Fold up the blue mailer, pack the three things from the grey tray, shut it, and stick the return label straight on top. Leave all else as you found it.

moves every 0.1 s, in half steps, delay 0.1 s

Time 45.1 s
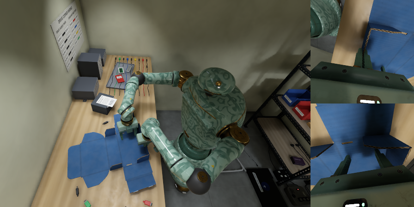C547 R477708378505599488592500539076e487659455 L506705361494599512405499468003e555654300

R419486473505508507500
R401502469506510508506
R404508483506508508500
R420510505508506510500
R442514537510504509500
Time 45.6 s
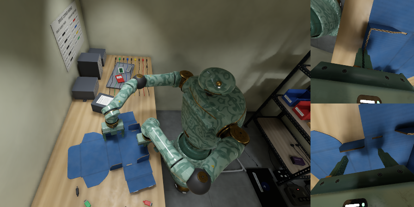C547 R457707373499600492594503533090e489656443 L506705361494599513405499468003e555654300

R464516557510502507500
R489514544
R511508518501500501500
R523492507500500503500
R524476509500500503500
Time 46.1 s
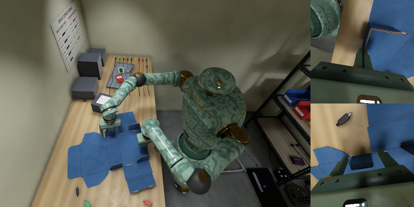C547 R453710382495600498595506532090e488656447 L506705361494599513405499468003e555654299

R520470508
R517476505
R511488502
hold
hold
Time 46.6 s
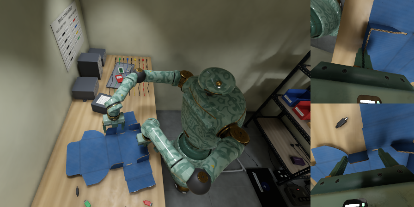C547 R457703384492600497595508531091e488652452 L506705361495599513405499468003e555654299

hold
R510494504501502496500
R519486506503502494500
R524482506504502490500
R527482509505500488500
R532482510505500486500
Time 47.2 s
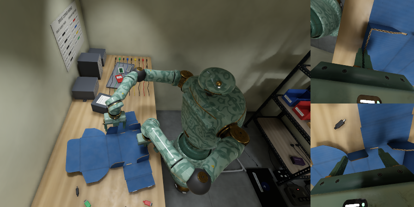C547 R460700385495600499595505530092e488649453 L506705361495599513405499469003e555654299

R536484508505500483500
R539488508505500483500
R543492509505500483500
R543502509505500486500
R541512508505500488491
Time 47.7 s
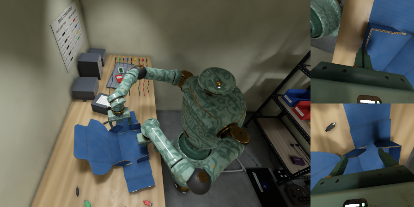C547 R468695387505600501595495530091e488647455 L507705361495599513405499469003e555654299

R536522508501500496500
R529528507499500504486
R522532506499498507500
R514528502496498510488
R506526500496500507500
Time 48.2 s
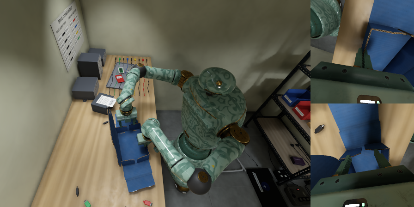C547 R477697389500600500595500530068e488648460 L507705361495599513405499469003e555654299

R504522498499500504494
R504524501
R500522500500500500500
hold
hold
R500524500 L500516500500498500517
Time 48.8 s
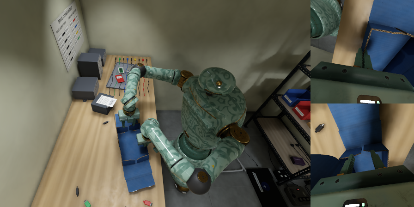C547 R478698389495600498595505530049e487649461 L506705361495599513405500469003e555654300

R500526500 L500500500500498500524
L501464493
L502426480499502501500
L504430455499520504500
L498448428499542510500
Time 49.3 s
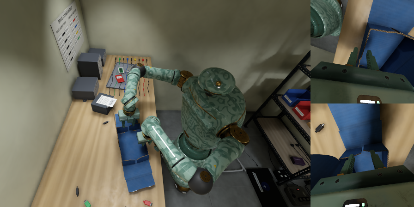C547 R478698389494600498595506530048e487649462 L507697359495599513405499470027e557649299

L494468400501562514500
L494484381499576518495
L494490373500582521500
L493494374500582521492
L493510380505582527500
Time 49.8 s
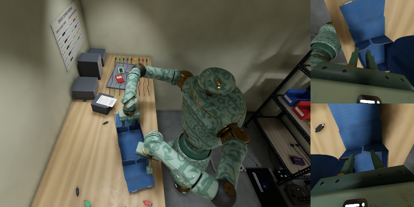C547 R478698389494600498595506530048e487649462 L506688328489597519408482535014e576645284

L496528388514582535493
L498546398525578541500
L497560411530574544495
L497566438529556537500
L494564468527534527500
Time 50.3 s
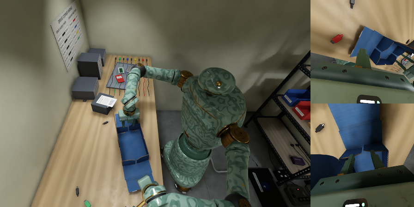C547 R478698389494600498595506530048e487649462 L505697303480586546458450576000e587656278

L493562493526516519500
L492562509525504512500
L493542510516500506500
L496516504
L499502501
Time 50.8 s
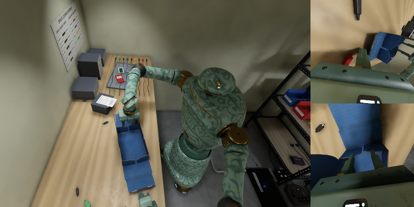C547 R478698389494600498595506530048e487649462 L504712300476570567480428567000e587668279

hold
hold
L492502517503500500500
L483502539507500501500
L484494542509500502500
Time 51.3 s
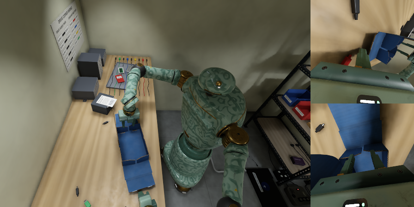C547 R478698389494600498595506530048e487649462 L503713303475568569480427566000e587669279

L487486532509500502500
L490484529510500504500
L489490533509500502500e494500503
L489502533
L489510533500502500500
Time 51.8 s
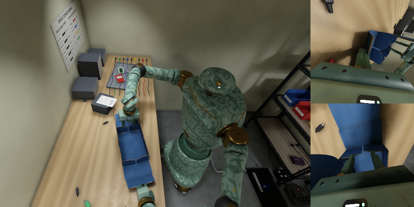C547 R478698389494600498595506530048e487649462 L500710311473563573481422560000e585670280

L490492534494502497500
L490464526487500496515
R500526503 L489454527492498500500
L482466540500494506536
L477478549506490511500
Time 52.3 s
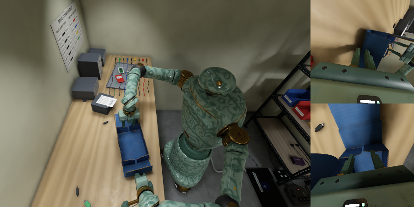C547 R478698389495600498595506530048e487649461 L498703319473567570481426564029e584667280

L475482551506484517520
L476488554504478520500
L473488556501474520509
L474490555492476517500
L477490552481476515490
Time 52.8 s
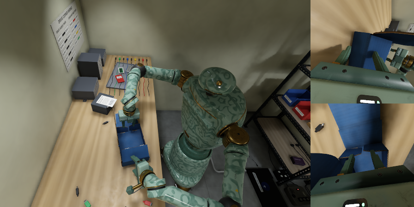C547 R478698389495600498595506530048e487649462 L491699333450559564482421559065e587670279

L484492545471480511500
L489500539461484507491
L491508527451486504500
L494516522446488502497e445446525
L494524519445492495500
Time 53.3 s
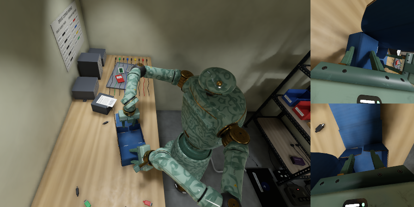C547 R478698389494600499595506530048e487649462 L488698341435572525475449582046e579656282

L492530517446498486500
L495538514445502480500
L496542510448502480496
L497540503451502480500
L497532497454502482491
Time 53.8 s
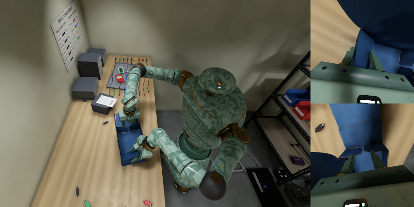C547 R478698389495600498595506530049e487649462 L488704342445582486471496596045e564644293

L501520490464500486500
L502516491478500491490
L501512493496500496500
L500510494511500502490
L501508493523500505490e528518463
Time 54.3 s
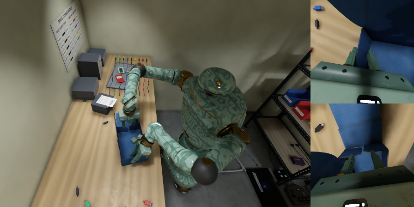C547 R478698389495600498595505530049e487649462 L489705340450581470472518594030e556637303

R499526501 L500506494527498506490
L501504493517498505490
L501506493506498500490
L500506494499498499490
L500506494499498499490
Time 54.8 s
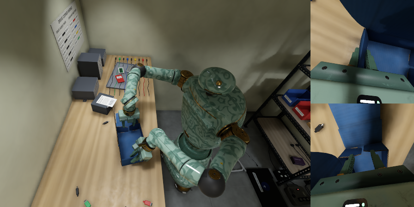C547 R478698389495600498595505530049e487649462 L489705340446583484472501596020e563642295

L500506494497498497490
L500506494497498497491
hold
hold
hold
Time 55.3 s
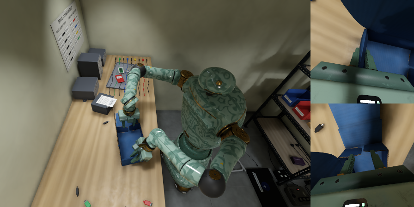C547 R478698389495600498595505530049e487649462 L489705339446582484472500596018e563642295

hold
hold
hold
hold
hold
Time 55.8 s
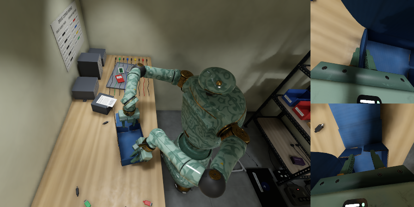C547 R478698389495600498595505530049e487649462 L489705339446582484472500596016e563642295

hold
hold
hold
hold
hold
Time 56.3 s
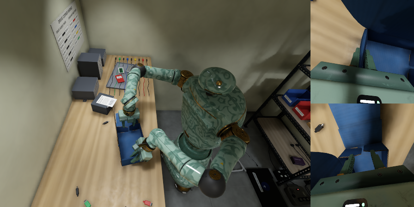C547 R478698389495600498595505530049e487649462 L489705339446582483472501596016e563642295

hold
hold
hold
hold
hold
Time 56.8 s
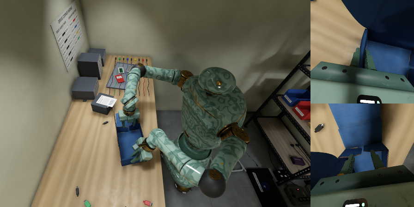C547 R478698389495600498595505530049e487649462 L489705339446583483471501596015e563642295

L500506497499500499490
hold
hold
L499506499497498497500
hold
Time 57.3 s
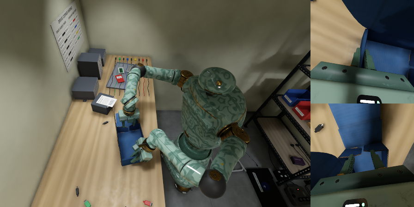C547 R478698389495600498595505530049e487649462 L489705339446582484472500596013e563642294

hold
hold
hold
hold
hold
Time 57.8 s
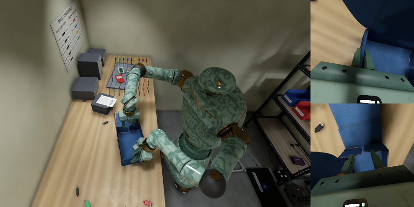C547 R478698389495600498595505530049e487649462 L489705339446583483471501596012e563642295

hold
hold
hold
hold
hold
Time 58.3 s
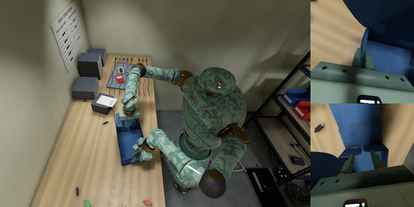C547 R478698389495600498595505530049e487649462 L489705338446583483471501596010e563642294

hold
hold
hold
L497506503499500499504
hold
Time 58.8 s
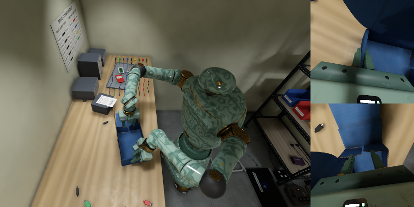C547 R478698389495600498595505530049e487649462 L489705338446583483471501596010e563642294

hold
L499504499509500502500
L498502496519500503490
L500502494519498503500
L500502492511498502500
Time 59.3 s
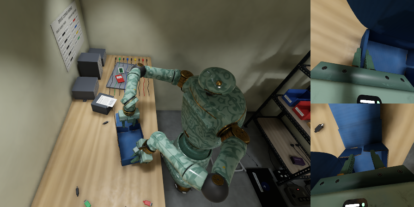C547 R478698389495600498595505530048e487649462 L489705338444582490472492596011e566645291

L500504494499500499500
L498504496487500496500
L497504497490498496500
hold
L498504496499498499504
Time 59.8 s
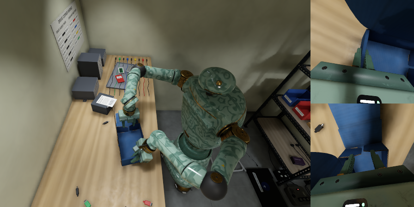C547 R478698389495600498595505530048e487649462 L489705338445582486472498596009e564643293

hold
hold
hold
hold
L498514496477500493510
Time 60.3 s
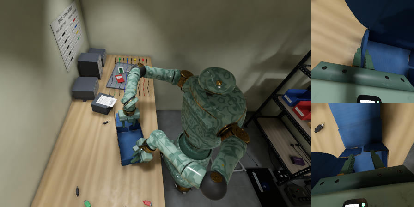C547 R478698389495600498595505530048e487649462 L489705338445582485471498596009e564643293

L498524496457500485506
L499524499463498488500
L500526497477498493500
L500532497
L500538500496498496497
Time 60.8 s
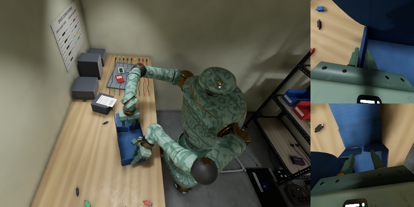C547 R478698389495600498595505530048e487649461 L489708337451580465472524593022e556638303

L500542500
L500544500
hold
L497540500
L497538500494500503508
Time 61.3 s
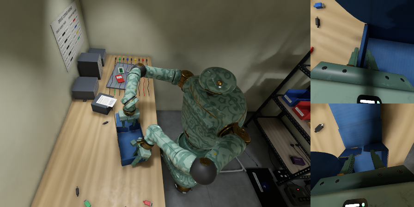C547 R478698389495600498595505530048e487649461 L490710337454582465472524593023e555639304

hold
L494532500493500507508
hold
L493530499
hold
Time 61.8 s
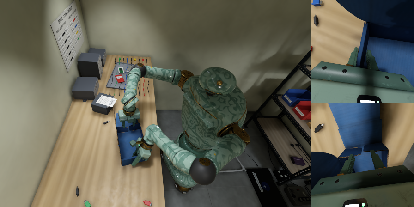C547 R478698389495600498595505530049e487649461 L490711338456583466473524593025e555639304

hold
L494518497495500509505
L493506496496500510500
L494500495499500510500
L494494497499504510505
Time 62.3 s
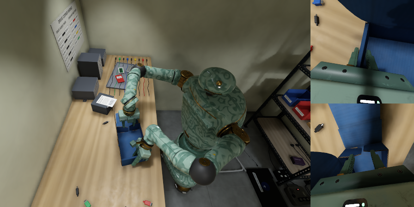C547 R478698389495600498595505530049e487649462 L490710337455582465471523593023e555639303

L494496497
L497502497499504504505
L497510497496504502500
L497516497493504502500
L498524496493504502505
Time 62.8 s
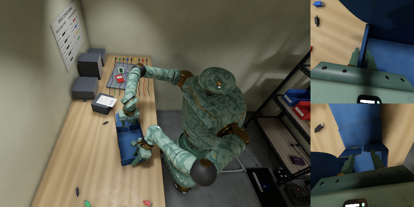C547 R478698389495600498595505530048e487649462 L490710337453582466471522593021e556639303

L498530496
L498532496496502502500
hold
hold
L498516496494502503510
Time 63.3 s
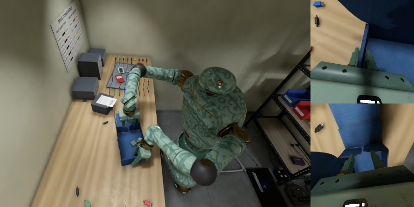C547 R478698389495600498595505530048e487649461 L490710337453582466472522593021e556639303

L496502496494502503508
L483496492
L471492490
L476498491
hold
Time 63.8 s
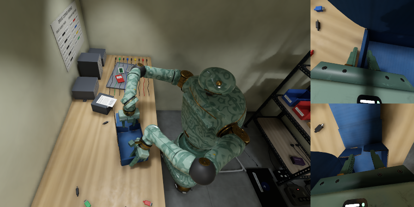C547 R478698389495600498595505530049e487649462 L487709336453581465472524593029e555639304

L497500497
L497500497500500500497
hold
hold
L500502497500498500497
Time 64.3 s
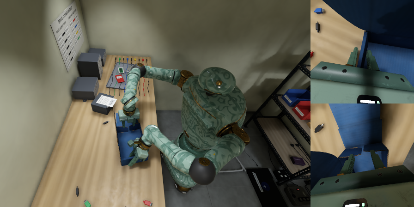C547 R478698389495600498595505530049e487649462 L486709336452581465473524593027e555639304

hold
L500502497500500500497
hold
L498502496499498499497
hold
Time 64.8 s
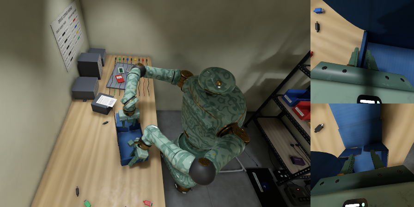C547 R478698389495600498595505530049e487649462 L486709336452581465473524593021e555639303

hold
L500502494499500501500
hold
hold
L498508496
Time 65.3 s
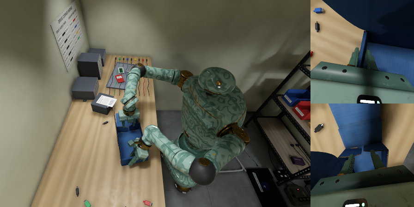C547 R478698389495600498595505530048e487649462 L486709336452580465473524593021e555639303

L498514496
L498520496
L498526496e494508503
L498532496e492508506
L498536496
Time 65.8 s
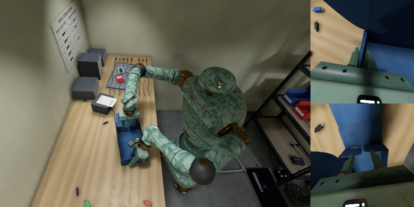C547 R478698389495600498595505530048e487649461 L486709336452581466472523593022e555640303

hold
L497532494
hold
hold
R497518500 L496522496
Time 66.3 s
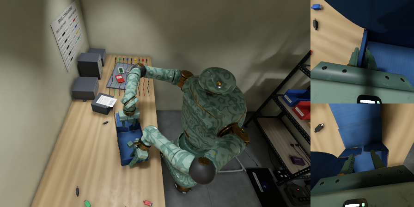C547 R478698389495600498595505530049e487649461 L487710336454582466472523593022e555639304

R497510500 L496514496
R497498500 L496508496
R499488501 L496504496
R500476500
R499470499
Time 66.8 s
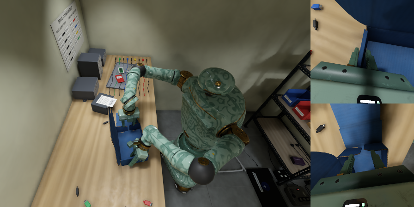C547 R478696389495600498595505530050e487648462 L487710336455582466473523593022e555639304

R499482499 L496512496
L496518496
L496524496
R499502499 L496530496
hold
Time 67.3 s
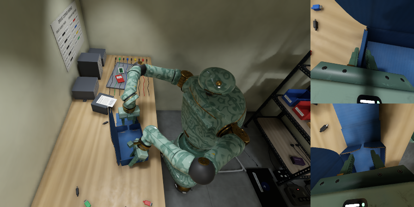C547 R478692389495600498595505530050e488646461 L486710336454582466473523593022e555639304

hold
hold
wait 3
R497502497
R494504497
hold
